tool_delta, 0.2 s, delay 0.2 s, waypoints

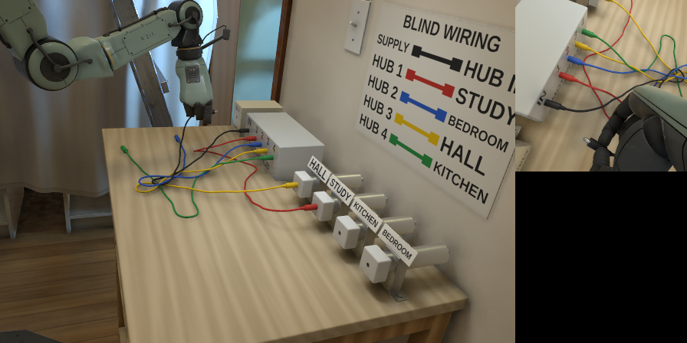R -98 395 1132, 10 84 53, 17 51 -84, 0, tips 22 44 127, 25 67 130, 8 54 76, -14 52 67. Base. Camera 1315, 5 44 90, 99 -11 0

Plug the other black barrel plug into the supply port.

R496464531502498496500t503517491i505480485m500500501r500500500
